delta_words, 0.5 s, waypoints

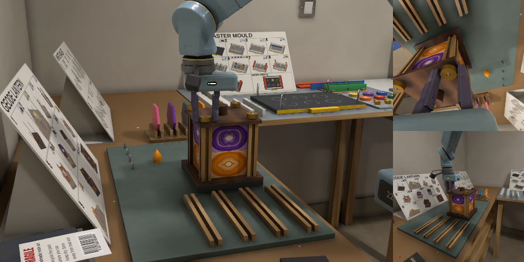R 4 227 866, 0 100 0, -99 0 -11, 30. Base. Camera 406, 0 29 96, 100 0 0

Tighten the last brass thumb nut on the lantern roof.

R right 5 near 5 ccw 22 B500500500
